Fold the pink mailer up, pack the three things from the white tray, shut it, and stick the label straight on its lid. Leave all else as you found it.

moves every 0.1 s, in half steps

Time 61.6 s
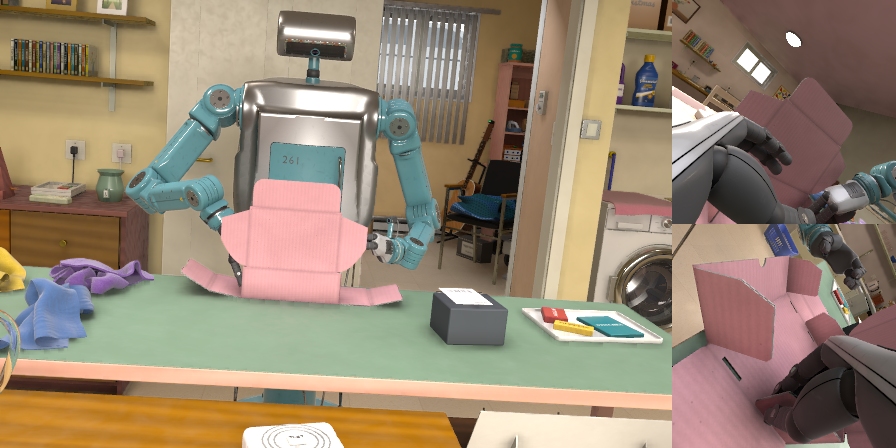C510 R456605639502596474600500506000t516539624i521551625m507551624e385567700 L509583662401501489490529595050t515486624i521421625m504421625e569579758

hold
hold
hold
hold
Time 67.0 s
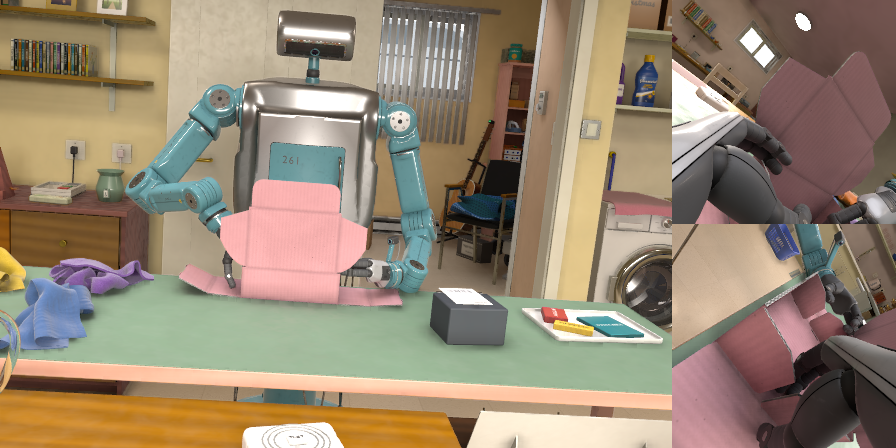C510 R455607639501597475600500506035t516525623i521572624m504578624e384567700 L506593643400499497497519598046t514482621i521421625m504421625e565583735

R502462510t499484501i500510501m500505501
R499432518500502500500t499483501i500511501m500506501 Lt489514499
R497408524t500488501
R483408523506514500500
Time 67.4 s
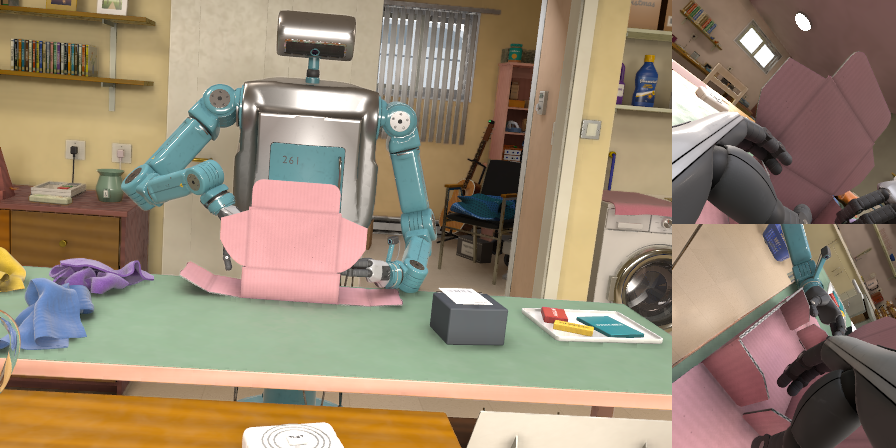C510 R454594643501597475600500505058t515510624i521583625m504584625e381564699 L506593643400499497497519598046t515482621i521421625m504421625e565583735

R459428518512532501500 Lt490513499
R439452513516546501500
R432470507516550501500 Lt490513499
R434480503516552499500
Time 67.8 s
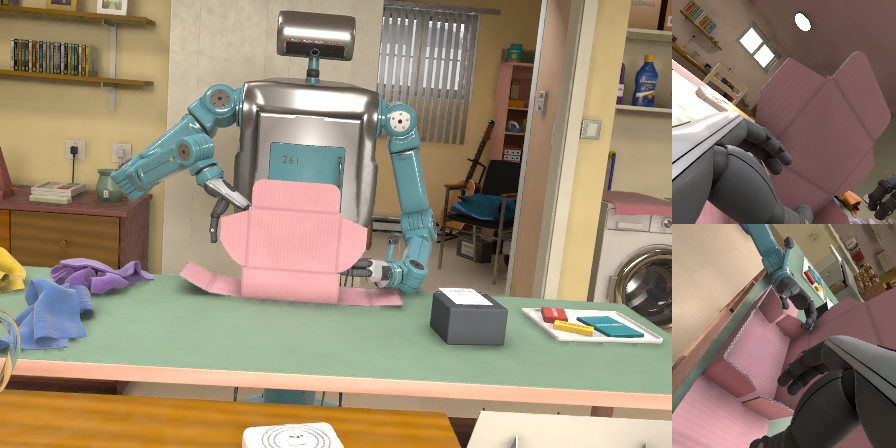C510 R443583647495599485597501477061t515509625i521584625m504584625e373559702 L506593643400499497497519598047t515483621i521421625m504421625e565583735

R436486501516554497500
R436492501516554495500e472486537
R438498497516552495500
R440508493514552495500 Lm497502500
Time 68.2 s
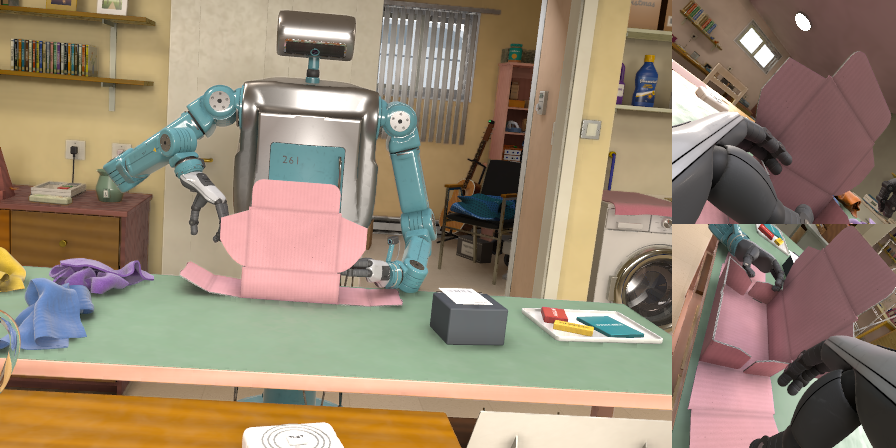C510 R430581647495600498582503442061t515509625i521584625m504584625e367556710 L506593643400499497497519598047t516483621i521421625m504421625e565583735

R442516491512552493500
R442522489512552491500
R445524487513554489500 Lm496502500
R447528486511554488500
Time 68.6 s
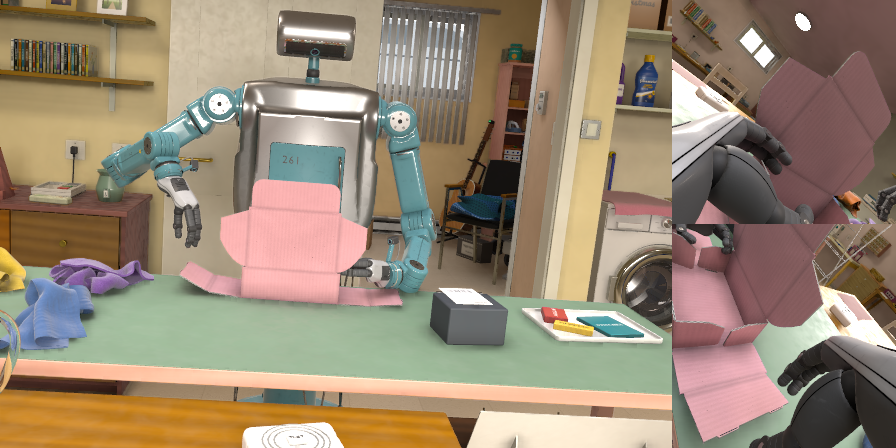C510 R418584646504600508555505416061t515509625i521584625m504584625e363555718 L506593643400499497497519598048t516483621i521421625m504421625e565583735

R447532486509552488500
R455550486507546488500e512524537
R470576491504534492500e524536535
R486588493502520496500 Lm497503500
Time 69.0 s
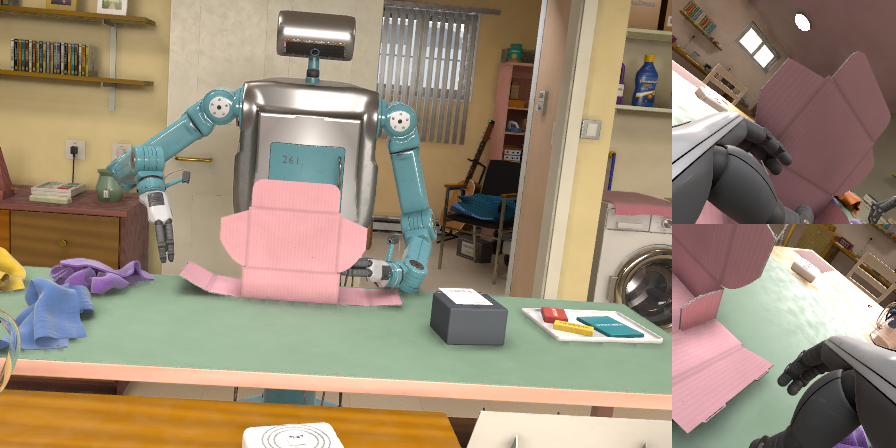C510 R409595643515598510525506403061t515509625i521584625m504584625e365559726 L506593643400499497497519598048t516483621i521421625m504420625e565583735

R498580498
R502556500
R502526500
hold
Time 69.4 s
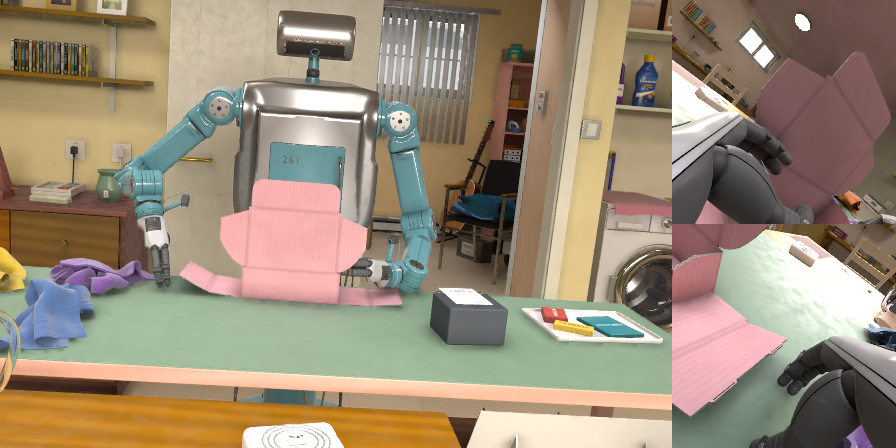C510 R409607643516598510522506403061t515509625i521584625m504584625e368563729 L506593643400499497497519598048t516483621i521421625m504420626e565583735

R502500498
hold
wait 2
R510504496500500496500 Lm498503499
R520506495502500492500
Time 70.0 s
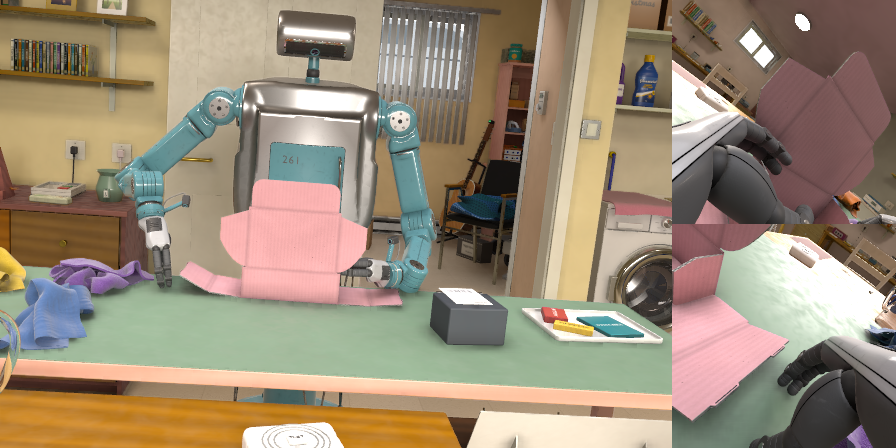C510 R410607643517598510522506403060t515509625i521584625m504584625e369564728 L506593643400499497497519598048t516483621i521421625m504421625e565583735

R524506497
R522506501500500496500
R526500503488500491500
R532496505477498483500
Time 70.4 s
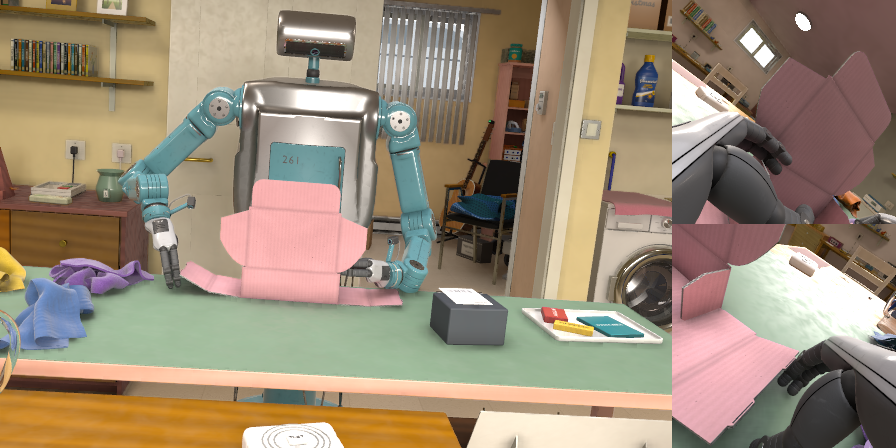C510 R416607643523597505523499403060t515509625i521584625m504584625e371566729 L506593643400499497497519598048t516483621i521421625m504421625e565583735

R540492506469498481500
R548490506467498482500i501500500
R550490504467500486500
R550488502466500488500
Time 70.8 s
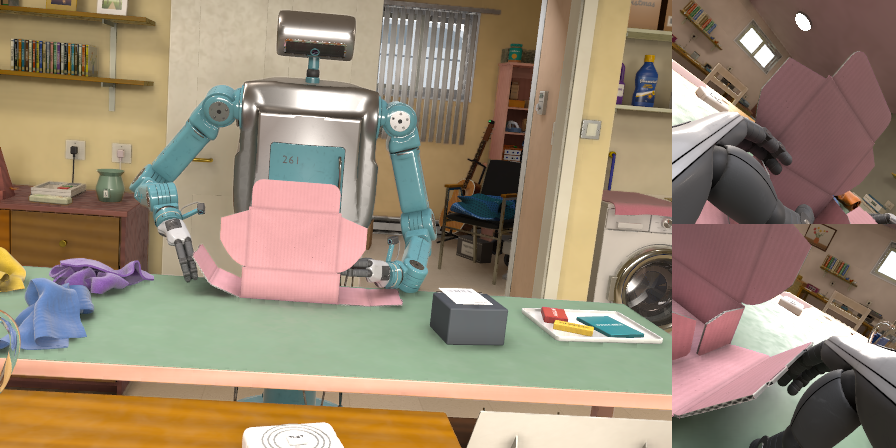C510 R425604643534592482522474406061t515509625i521584625m504584625e376570740 L506593643400499497497519598048t516483621i521421625m504421625e565583735

R544484502464502492500 Lt488512499
R540480502464504496500
R536478502464508498500
R538480500462508500500
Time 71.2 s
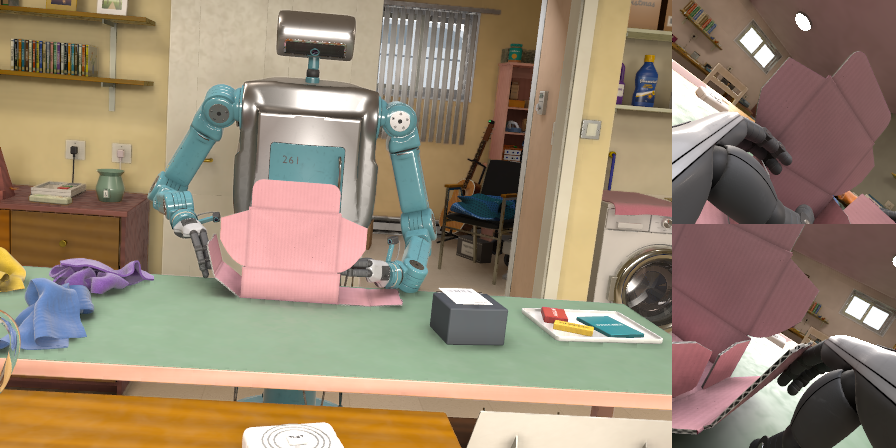C510 R433600643535584458517450415061t515509625i521584625m504584625e385574749 L506593643400499497497519598048t516483621i521421625m504421625e565583735

R538484500462508502500 Lm497503500
R536486500464506502500
R538486498468502503500
R538486498472498505500
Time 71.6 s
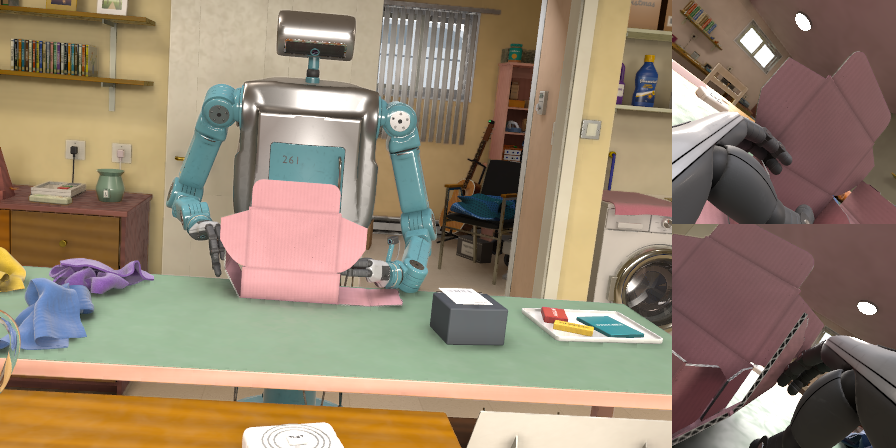C510 R441596642532571437516431430060t515509625i521584625m504584625e396578756 L506593643400499497497519598048t516483621i521421625m504421625e565583735

R538486496482488507500
R538486494492478510500
R536488492500470510500
R536490494506468510500
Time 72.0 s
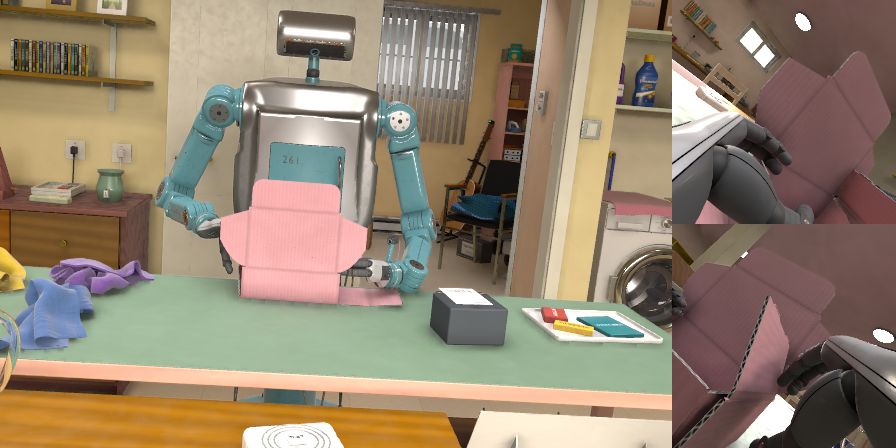C510 R449593641538570439531428437060t515509625i521584625m504584625e390577749 L506593643400499497497519598048t516483621i521421625m504421625e565583735

R534496494508466510500
R530500493510466510500
R524506491511466515500i501501500
R520508491511468517500 Lt487512499
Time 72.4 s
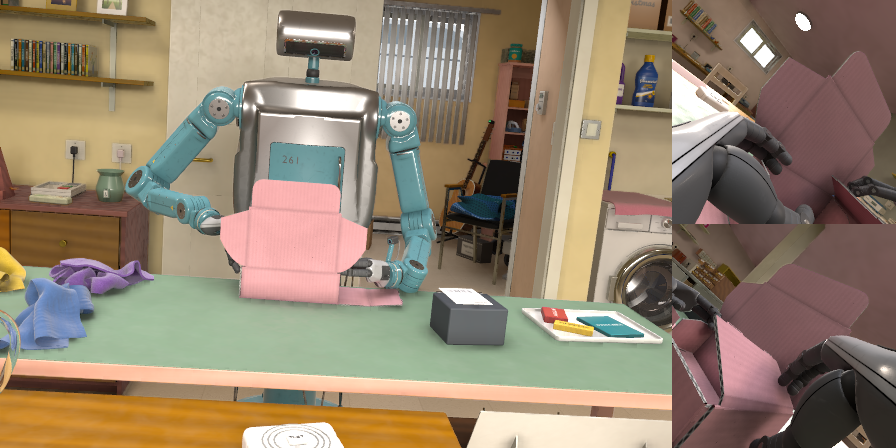C510 R455593640544577453551436443061t515509625i521585625m504584625e375570732 L506593643400499497497519598048t516483621i521421625m504421625e565583735

R512506493508478510500
hold
R502502500i501499500
hold
Ri501498500
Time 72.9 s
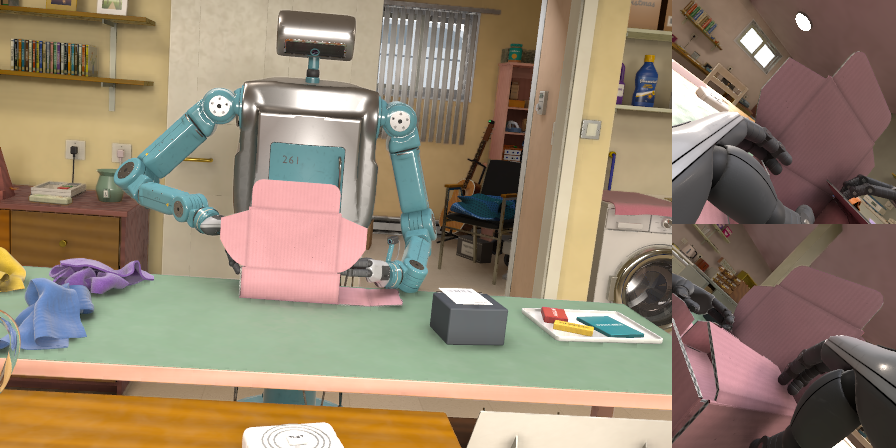C510 R456594640545579458557439445062t515509625i521586625m504585625e370564723 L506593643400499497497519598048t516484621i521421625m504421625e565583735

R502502498502496504500t500504500i500494500m500495500
R504504498504490510500 Lm496502499
R504508498505484516500m500495500
R504510500507482516500t500504500i500495500m500495500
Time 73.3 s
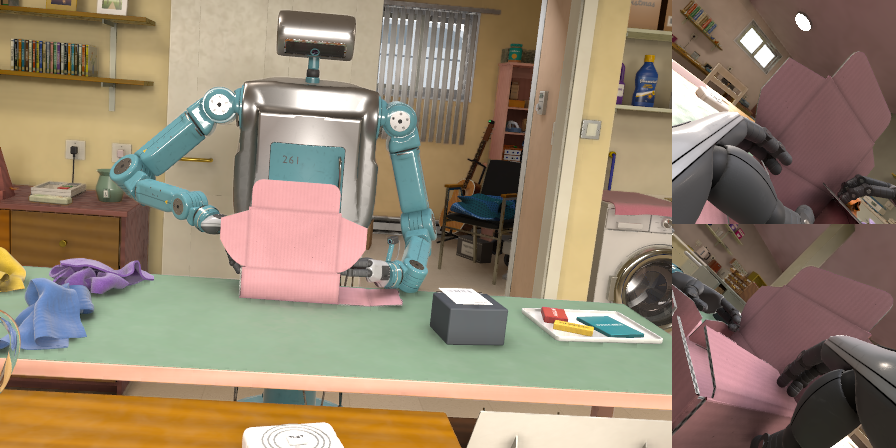C510 R456594640542582462563443448055t515512625i521582625m504582626e368561718 L506593643400499497497519598048t516484621i521421625m504421625e565583735

R502512500507480520500i500500501m500499500e484464449
R504516500507478526500t500504500i500501500
R506520500505476532500t500504500 Lm497502500
R506520498503476532500t500504500m500499500
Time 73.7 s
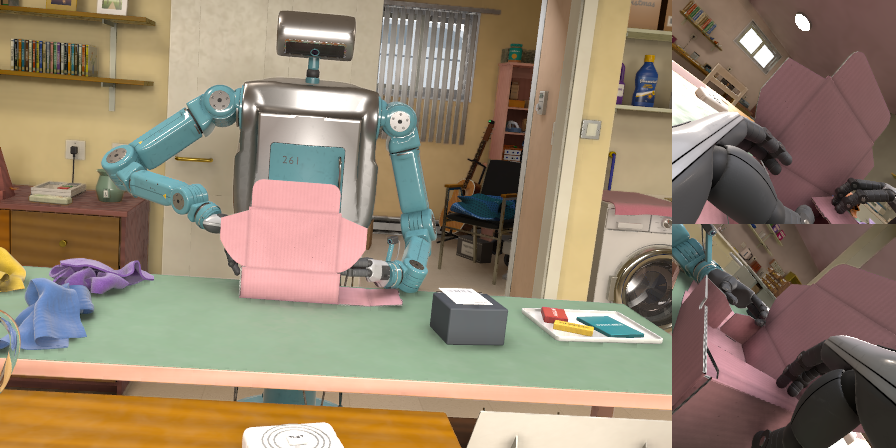C510 R456597640532590470579457457051t515516625i521581625m504583626e366554708 L506593643400499497497519598048t516484621i521421625m504421625e565584735

R504518498499476532500t500504500m500499500
R502516500493478532500t500504500
R502516500487480531500t500504500 Lm497503500
R502516498483482529500t499504500
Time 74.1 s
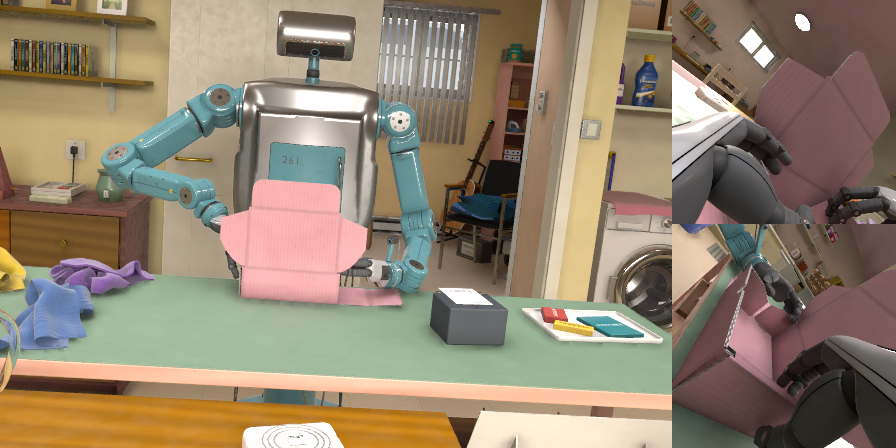C510 R456600640516594469593475472047t516521625i521582625m504583626e368553702 L506593643400499497497519598048t516484621i521421625m504420625e565584735

R500514498481482527500t499504500m501499500
R500514498477484525500t500504500 Lt487512498m498503500
R498514498473484523500t500504500
R496512498471486519500t500504500
